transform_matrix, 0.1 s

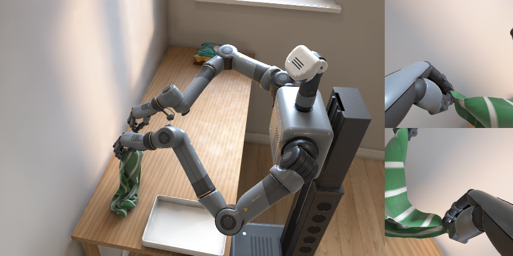R 694 -78 220, 30 -2 -95, 92 26 28, 0, tips 18 44 121, 24 57 125, 6 56 125, -13 49 121. L 696 126 280, 46 -4 -89, -88 9 -46, 0, tips 16 -45 121, 24 -54 124, 6 -55 123, -13 -51 121. Base. Camera 367 1010 1208, 6 -75 -66, -100 -9 1
right matrix: -0.240 0.923 0.300 0.694 0.966 0.259 -0.024 -0.078 -0.100 0.284 -0.954 0.220; gripper: 0.000; thumb: 0.018 0.044 0.121; index: 0.024 0.057 0.125; middle: 0.006 0.056 0.125; ring: -0.013 0.049 0.121
left matrix: -0.098 -0.881 0.462 0.696 -0.995 0.091 -0.038 0.126 -0.009 -0.464 -0.886 0.280; gripper: 0.000; thumb: 0.016 -0.045 0.121; index: 0.024 -0.054 0.124; middle: 0.006 -0.055 0.123; ring: -0.013 -0.051 0.121
base: 0.000 0.000 0.000

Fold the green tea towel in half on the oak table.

right matrix: -0.192 0.916 0.352 0.690 0.976 0.217 -0.034 -0.087 -0.107 0.337 -0.935 0.252; thumb: 0.022 0.071 0.106; index: 0.022 0.036 0.115; middle: 0.006 0.045 0.119
left matrix: -0.107 -0.863 0.494 0.697 -0.994 0.100 -0.040 0.126 -0.015 -0.495 -0.869 0.300; thumb: 0.022 -0.072 0.106; index: 0.022 -0.037 0.116; middle: 0.006 -0.047 0.119
